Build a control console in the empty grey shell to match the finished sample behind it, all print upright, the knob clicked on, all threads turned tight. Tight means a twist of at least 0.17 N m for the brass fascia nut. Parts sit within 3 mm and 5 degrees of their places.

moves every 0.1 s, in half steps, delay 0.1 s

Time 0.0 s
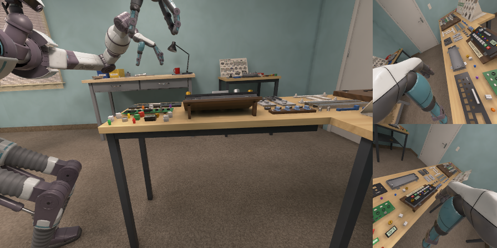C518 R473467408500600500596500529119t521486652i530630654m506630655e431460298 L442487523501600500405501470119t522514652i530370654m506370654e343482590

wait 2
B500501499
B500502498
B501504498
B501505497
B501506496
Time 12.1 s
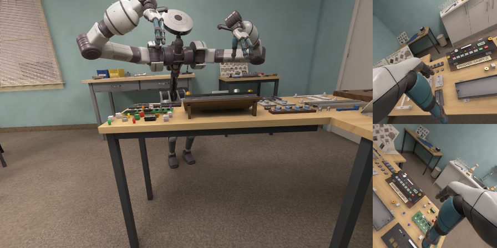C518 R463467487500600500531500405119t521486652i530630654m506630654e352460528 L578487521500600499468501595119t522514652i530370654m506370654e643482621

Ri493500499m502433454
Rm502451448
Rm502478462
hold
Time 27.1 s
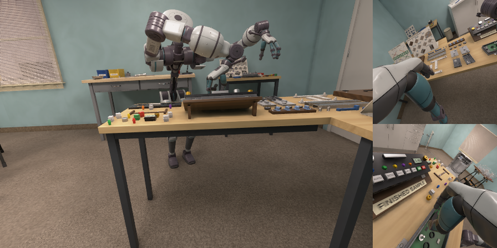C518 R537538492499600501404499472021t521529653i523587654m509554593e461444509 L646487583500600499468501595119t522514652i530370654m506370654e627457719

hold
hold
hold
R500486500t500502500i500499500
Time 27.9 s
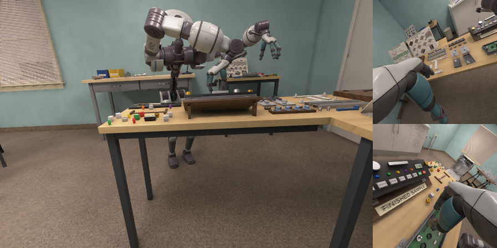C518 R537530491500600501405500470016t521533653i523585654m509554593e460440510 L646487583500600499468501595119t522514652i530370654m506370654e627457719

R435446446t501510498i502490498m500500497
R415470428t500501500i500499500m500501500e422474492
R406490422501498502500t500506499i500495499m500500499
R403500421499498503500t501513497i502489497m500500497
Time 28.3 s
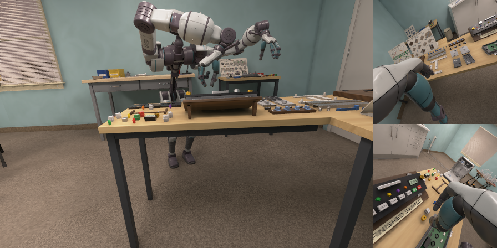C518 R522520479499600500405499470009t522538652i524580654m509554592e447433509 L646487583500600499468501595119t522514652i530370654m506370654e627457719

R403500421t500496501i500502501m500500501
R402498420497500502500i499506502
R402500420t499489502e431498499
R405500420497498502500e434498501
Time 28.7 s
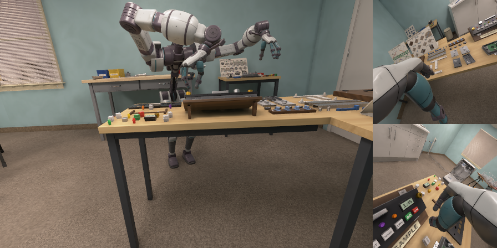C518 R501520461498600500405498469011t522536653i523581655m509554592e430433507 L646487583500600499468501595119t522514652i530370654m506370654e627457719

R405502420e439504501
R411522426e445514499
R419544435498500501500
R450562458
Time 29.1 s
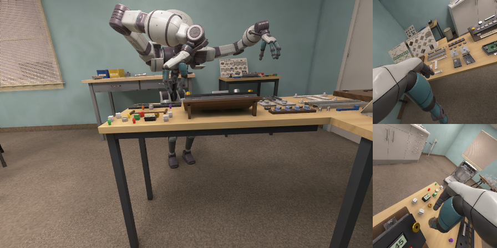C518 R483522447497600499405497468014t522534653i523582655m509554593e416434508 L646487583500600499468501595119t522514652i530370654m506370654e627457719

R480570484
R498552497497500502500
R502528499
R503510501
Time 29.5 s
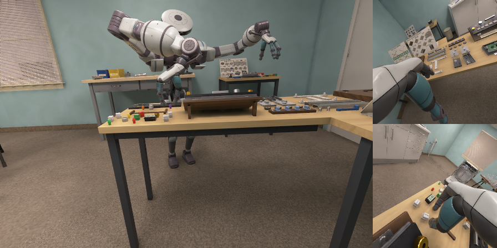C518 R476535441496600498405495468014t522534653i523582655m509554593e413441506 L646487583500600500468501595119t522514652i530370654m506370654e627457719

hold
hold
R500502500
hold
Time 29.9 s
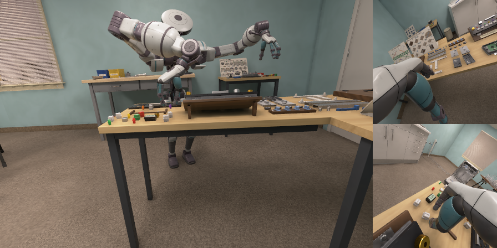C518 R476536441496600498405495468014t522534653i523582655m509554593e414442505 L646487583500600499468501595119t522514652i530370654m506370654e627457719

hold
R500506496
R498516489500498500500
R499530487
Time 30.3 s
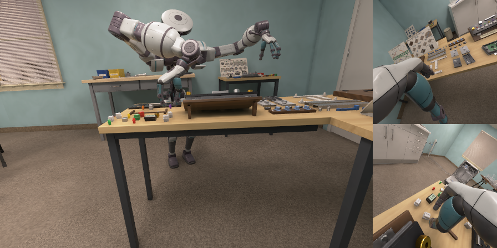C518 R476537440496600498405495468014t522534653i523582655m509554593e414442505 L646487583500600499468501595119t522514652i530370654m506370654e627457719

R500538486503498501500
R501532490
R500520496
R500506500
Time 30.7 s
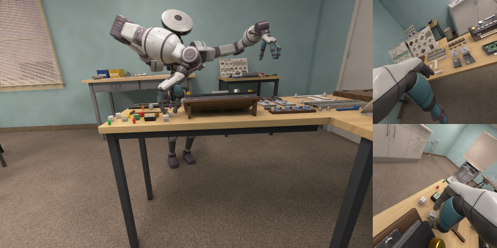C518 R475544438495600500406495467014t522534653i523582655m509554593e416447504 L646487583500600500468500595119t522514652i530370654m506370654e627457719

hold
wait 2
Rt500502500i500498500
Rt500505500i501495500
hold
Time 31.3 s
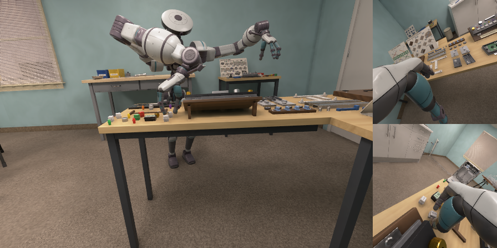C518 R475545438495600499406495467014t522534653i523582655m509554593e416447504 L646487583500600499468501595119t522514652i530370654m506370654e627457719

Rt500504500i501495500
Rt500504500i500495500
Ri500495500
Rt499504500i500495500
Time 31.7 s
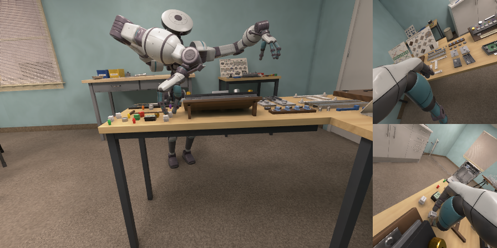C518 R475545438495600499406495467005t522539653i524576655m509554593e416447504 L646487583500600499468501595119t522514652i530370654m506370654e627457719

Rt500501500i501498500
Rt500505498i501494498m500500498
R500502500t501509497i502490496m500499496
R500500500t501511497i501489496
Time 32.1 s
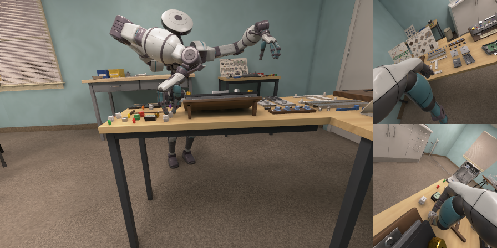C518 R475545438495600499406495467003t521540653i524573655m509554593e416447504 L646487583500600499468501595119t522514652i530370654m506370654e627457719

R500486500t501512497m500500496
R500470500500498500500m500500496
R500446500499494498500m500500496e492462510
R501424502500490500500i502489497m500500496e484452515
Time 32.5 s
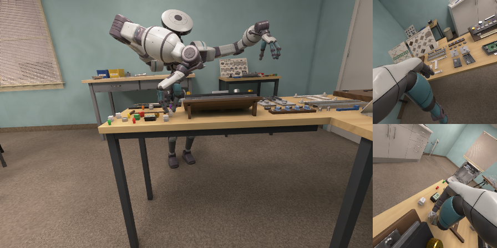C518 R475542438495600499406495466001t521541653i524573655m509554587e415446504 L646487583500600499468501595119t522514652i530370654m506370654e627457719

R513404513500486500500e483446518
R530402526500480500500t502511497m500500496
R559434548500476500500
R584472570501472502500m500500497
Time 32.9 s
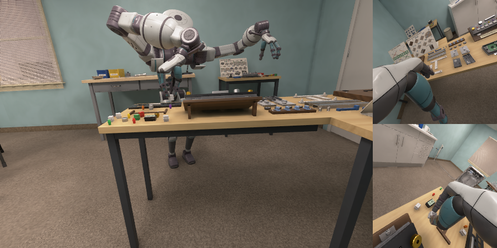C518 R479523441496600498410496456001t521542653i524573655m509554583e412434508 L646487583500600499468501595119t522514652i530370654m506370654e627457719

R599494579501470502500m500501498e543478504
R600500581500468500500e547480503
R599500582500466500500m500502498e547484503
R596500581502466499500e550486504
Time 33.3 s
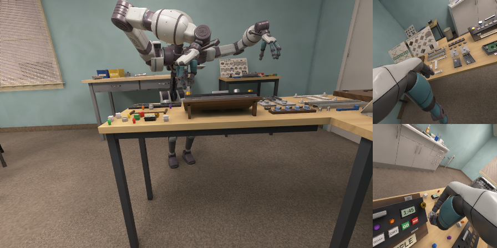C518 R499519457496600497422495437002t521542653i524573655m509555580e420429509 L646487583500600500468500595119t522514652i530370654m506370654e627457719

R598500580502464499500
R599500579502464499500
R598502580502464499500
R599502582502466499500e565492509
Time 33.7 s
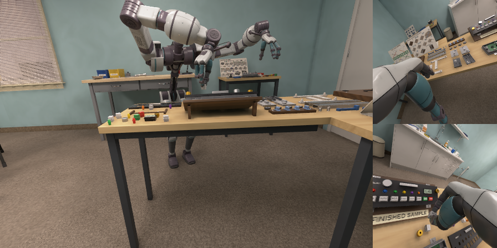C518 R520519474497600496442495419002t521542653i524573655m509556578e432426510 L646487583500600500468500595119t522514652i530370654m506370654e627457719

R598500580500466500500
R599500582500466500500e560526498
R598502580502470499500e558538494
R593512576501472497500e568520507
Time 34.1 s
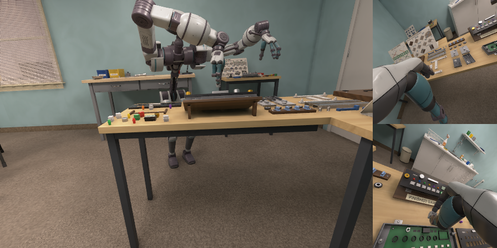C518 R542519492497600495465494406002t521542653i524573655m509556578e446427511 L646487583500600500468501595119t522514652i530370654m506370654e627457719

R577542563501476497500t503511497
R556574548502480499500
R529582524502486499500
R509570506501490497500
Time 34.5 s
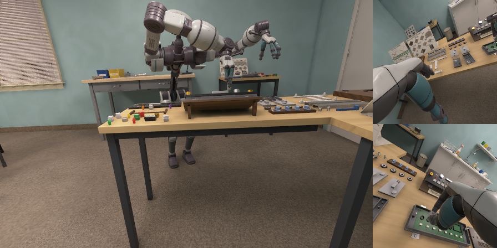C518 R560527506498600495483495402003t522541653i524572655m509556578e461434512 L646487583500600499468501595119t522514652i530370654m506370654e627457719

R498546497
R496524498
R499508498
hold
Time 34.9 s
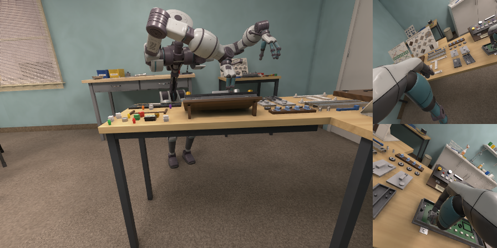C518 R561538507499600496487495401003t522541653i524572655m509556578e463440511 L646487583500600500468501595119t522514652i530370654m506370654e627457719

hold
hold
R497506502500498500500
R496510505499496498500
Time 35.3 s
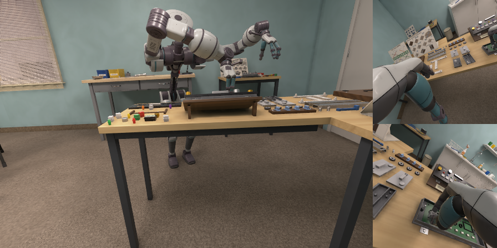C518 R561538507499600495487495401003t522541653i524572655m509556578e463440511 L646487583500600499468501595119t522514652i530370654m506370654e627457719

R498512504
R498512501
R500510500
R500508500
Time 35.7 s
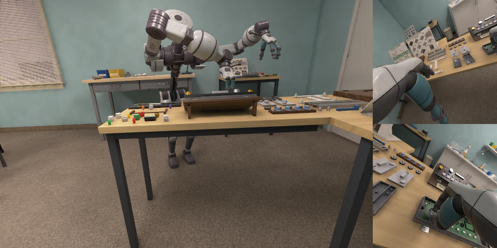C518 R560541507500600495489495401003t522541653i524572655m509556578e462441510 L646487583500600499468501595119t522514652i530370654m506370654e627457719

hold
hold
hold
Rt502505499i501495499
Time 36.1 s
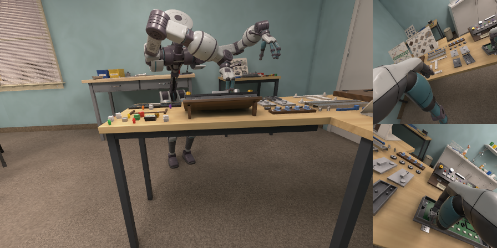C518 R560542507500600495489495401002t522542653i524573655m509556578e462442510 L646487583500600499468501595119t522514652i530370654m506370654e627457719

Rt499500500i500499500
Rt500499500i500501500
hold
Rt500498500i500500499
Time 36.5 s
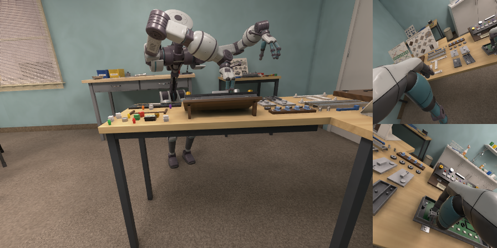C518 R560542507500600495489495401004t522542653i524575656m509556578e462442510 L646487583500600499468501595119t522514652i530370654m506370654e627457719

Rt500497500i500500499
Rt500493500i499504499m500500501
Rt500489501i499508500m500499506
Rt499487501i498508500m500499507
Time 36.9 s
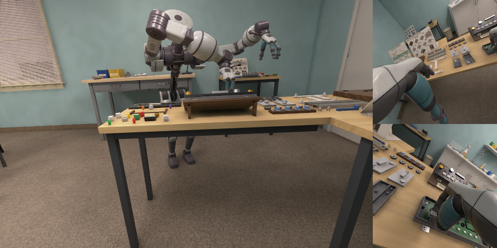C518 R560542507500600495489495401006t522541652i524577655m509556579e462442510 L646487583500600499468501595119t522514652i530370654m506370654e627457719

Rt499486501i499504500m500500507
Rt499486502m499501505
Rt499486502i500499500m499500503
R500494504t499485503m500500503
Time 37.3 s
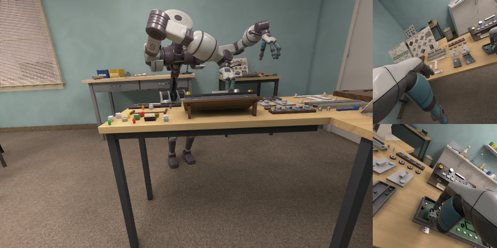C518 R560541506500600495489495401012t522537651i523583655m509556587e462442510 L646487583500600499468501595119t522514652i530370654m506370654e627457719

R501482506m500500503
R487468501500506500500t499491502
R462456493500514500500t500506500m500500502
R431462484501526502500t500510499m500500502
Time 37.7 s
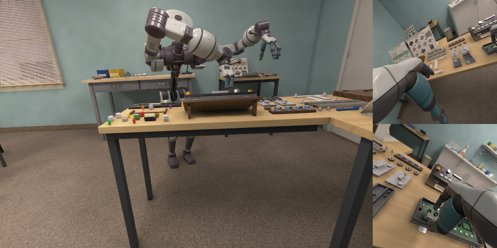C518 R558536507500600495485495401025t521523654i523583655m509556590e461440510 L647487583500600499468501595119t522514652i530370654m506370654e627457719

R401478477501538502500m500499502e438476492
R380494474500546500500
R373500474500554500500m500499501
R373502474501560502500
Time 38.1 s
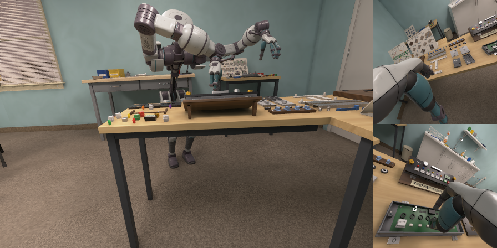C518 R536532503500600495457495410016t521533653i523583655m509555592e448435508 L646487583500600499468501595119t522514652i530370654m506370654e627457719

R373502474502564503500e428504491
R371502472502568503500e427506494
R371502472502570503500e422504497
R371502472502568503500e427478508
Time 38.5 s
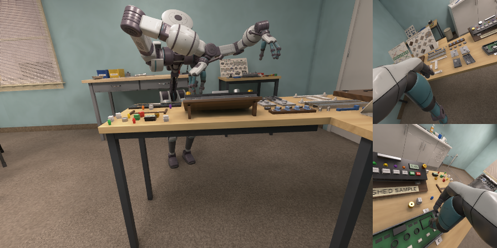C518 R508533497498600497420496440015t521533653i523583655m509554593e430437506 L646487583500600499468501595119t522514652i530370654m506370654e627457719

R371500472502568503500e425476512
R373498474502566503500e414496509
R371502472502562503500e402512510
R370502470501558502500e396514516
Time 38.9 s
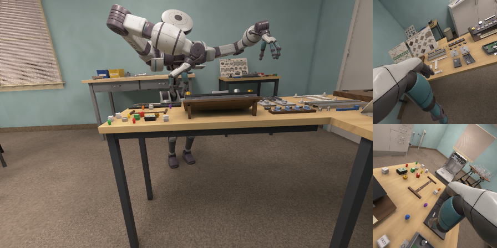C518 R480533492497600499401497485015t521533653i523583655m509554593e412434508 L646487583500600499468501595119t522514652i530370654m506370654e627457719

R370502473501552502500e393514522
R381504476501544502500e406516524
R402510479501532502500e418524521
R432514486501520502500e442530513
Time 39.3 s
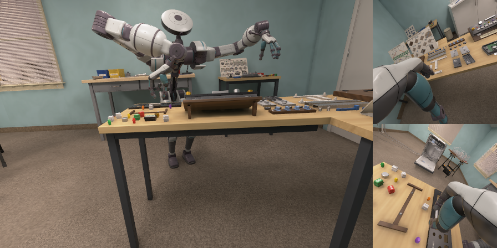C518 R454533487497600501402497521015t521533653i523583655m509554593e389437513 L646487583500600499468501595119t522514652i530370654m506370654e627457719

R465518494
R489516497
hold
hold
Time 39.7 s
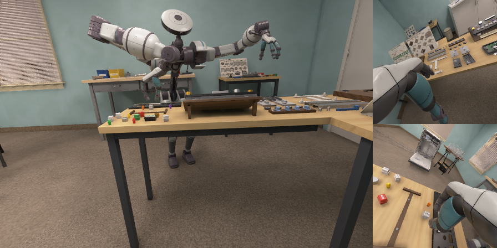C518 R447536486497600502404496527015t521533653i523583655m509554593e381442514 L646487583500600499468501595119t522514652i530370654m506370654e627457719

hold
hold
R497508495
R492516491
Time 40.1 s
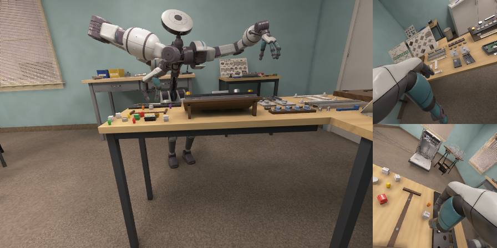C518 R447537486496600501404496527015t521533653i523583655m509554593e381442514 L646487583500600499468501595119t522514652i530370654m506370654e627457719

R488528489501502502500
R488536489
R493532493
R499520498
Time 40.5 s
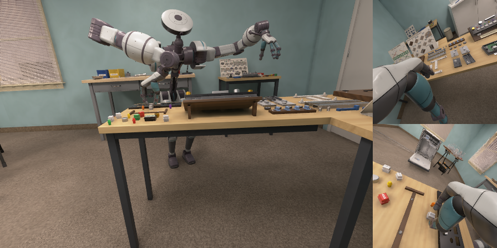C518 R444543483495600502404495527015t521533653i523583655m509554593e381445513 L646487583500600499468501595119t522514652i530370654m506370654e627457719

hold
hold
R500500500
hold
Rt500502500i500498500
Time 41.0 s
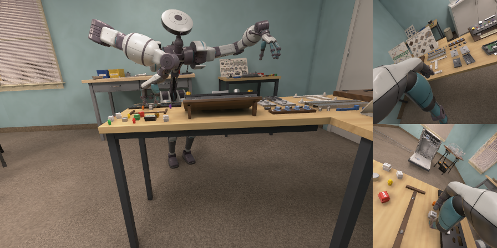C518 R444545483495600502404495527015t521533653i523583655m509554593e381447513 L646487583500600499468501595119t522514652i530370654m506370654e627457719

Rt500505500i500495500
Ri501495500
Rt500505500i501495500
Rt500504500i501495500
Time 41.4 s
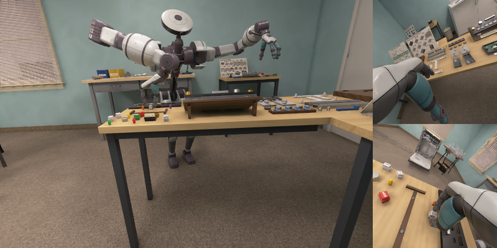C518 R444545483495600502404495527008t521538653i523578655m509554593e381447513 L646487583500600499468501595119t522514652i530370654m506370654e627457719

Rt500504500i500495500
Rt500504500i500495500
Rt500501500i500499500
Rt501504498i501495498m500500499
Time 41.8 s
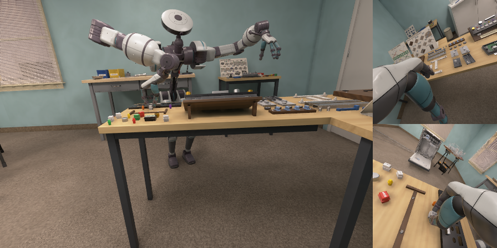C518 R444545483495600502404495527003t521541654i524574655m509554593e381447513 L646487583500600499468501595119t522514652i530370654m506370654e627457719

Rt501509497i502491497m500499496
R500498500t501512496i502489496
R500488500m500500496
R500474500t501511497m500500496
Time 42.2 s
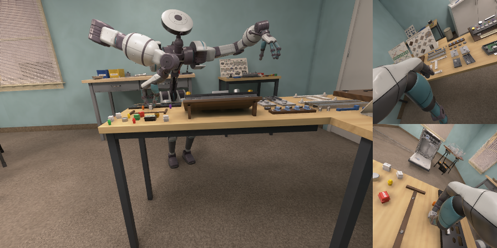C518 R444544483495600502404495527001t521542653i524573655m509553589e381447513 L646487583500600499468501595119t522514652i530370654m506370654e627457719

R503452501500506500500m500500496e498472508
R512436504500514500500m500500496
R542434511500522500500
R576446519500530500500m500500496
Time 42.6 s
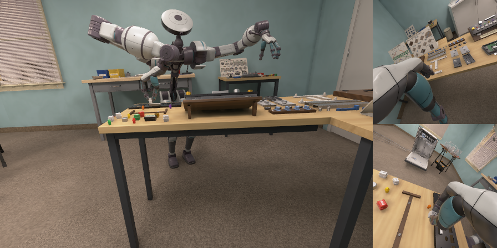C518 R446533484496600502406495534001t521542653i524573654m509554584e381442514 L646487583500600499468501595119t522514652i530370654m506370654e627457719

R604472522501536502500e583486474
R616494526501542502500m500500496e597498470
R621502528502546499500e594502474
R620502529502548499500m500501498
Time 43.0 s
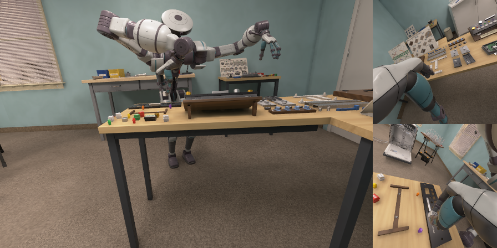C518 R469528489495600502420495559001t521542653i524573654m509554580e396439510 L646487583500600500468500595119t522514652i530370654m506370654e627457719

R621500530502550499500
R619504532501554497500e576514485
R620502529501554497500e566508492
R620502529502552496500e564512493
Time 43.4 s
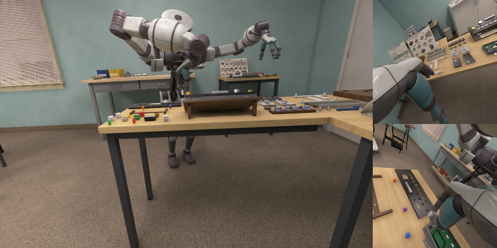C518 R495527495496600504448495585002t521542653i524573654m509555579e415440506 L646487583500600500468500595119t522514652i530370654m506370654e627457719

R620502529502552496500e561512495
R620502529501550497500
R620502529500546496500
R618504530500544496500
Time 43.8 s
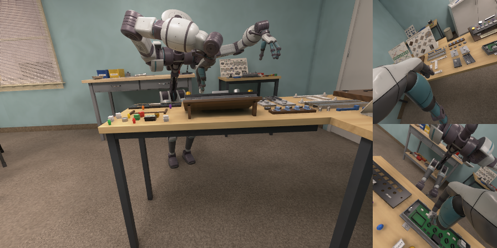C518 R521527501498600505483495598002t521542653i524573654m509555579e430442505 L646487583500600500468500595119t522514652i530370654m506370654e627457719

R612514529501540497500e563510503
R601528526501532497500
R570542517500522496500
R533552508500512496500
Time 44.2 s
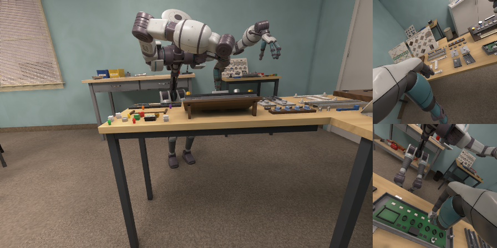C518 R544531507499600505509495599002t521542653i524573654m509555579e445445505 L646487583500600500468501595119t522514652i530370654m506370654e627456719

R508540502500506496500
R500524500
R500508500
hold
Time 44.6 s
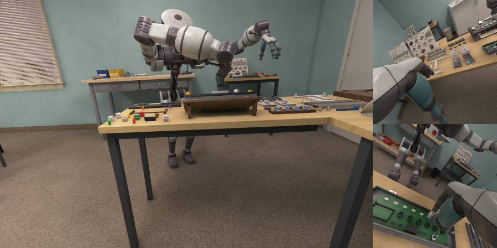C518 R546538507501600505513495599002t521542653i524573654m509555579e447450504 L646487583500600500468501595119t522514652i530370654m506370654e627456719

hold
hold
Rt503511497m500501500
hold
R500502500
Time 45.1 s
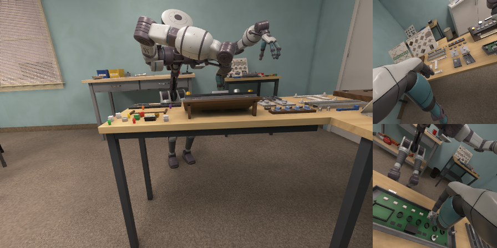C518 R546538507501600505513495599002t521542653i524573654m509555579e446450504 L646487583500600499468501595119t522514652i530370654m506370654e627456719

R497508499499502503500
R496514500499504503500
R498514501
R500512500
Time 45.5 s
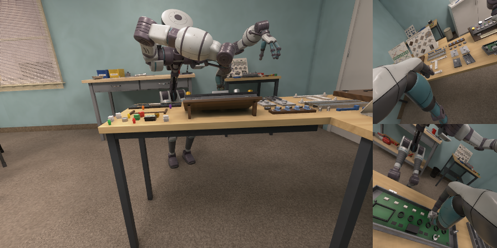C518 R545540507500600505515495599002t522542653i524573654m509556579e446450504 L646487583500600499468501595119t522514652i530370654m506370654e627456719

hold
hold
hold
hold
